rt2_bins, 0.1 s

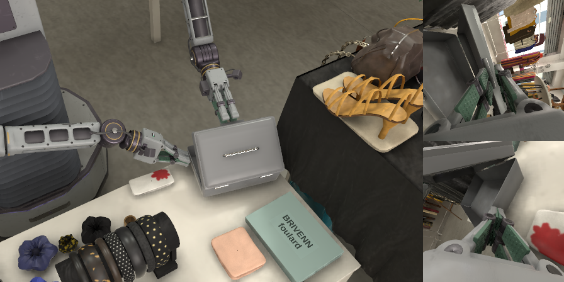R 484 400 47, 47 76 -45, 7 -54 -84, 0. L 506 535 180, 95 -24 -18, 18 -4 98, 16. Camera 1185 -17 1096, -52 38 -76, 54 84 6

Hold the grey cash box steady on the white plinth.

0 128 129 128 128 128 128 255 139 125 136 128 128 128 218
